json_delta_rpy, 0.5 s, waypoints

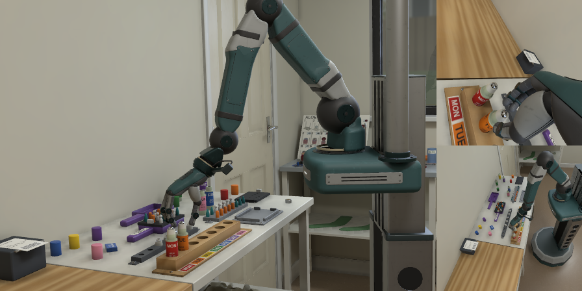R 476 134 108, 3 1 -100, 96 28 3, 31, tips 16 24 124, 21 70 126, 4 70 125. Base. Camera 245 1611 487, 9 -99 -12, -100 -8 -4

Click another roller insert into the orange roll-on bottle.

{"arm": {"position": {"x": 0.4, "y": 0.3, "z": -1.6}, "rotation": {"roll": 0.1, "pitch": 0.5, "yaw": 0.0}, "grip": 0.14, "thumb": {"thumb_x": 0.0, "thumb_y": 8.2, "thumb_z": 0.0}, "index": {"index_x": 0.0, "index_y": -9.8, "index_z": 0.1}, "middle": {"middle_x": 0.0, "middle_y": -10.3, "middle_z": 0.2}}}
